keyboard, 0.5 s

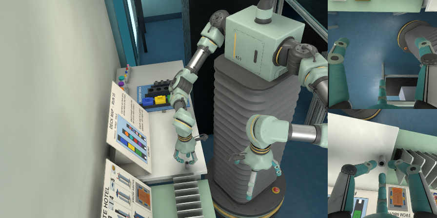R -8 1066 813, 0 100 0, -27 0 -96, 28, tips 0 -23 147, 19 11 147, -19 11 147. L 219 866 570, 0 100 0, -58 0 82, 142, tips 0 82 147, 71 -41 147, -71 -41 147. Base. Camera 1136, -7 67 74, 99 11 0

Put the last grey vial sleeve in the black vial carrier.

R> a2 f18 w2 x1
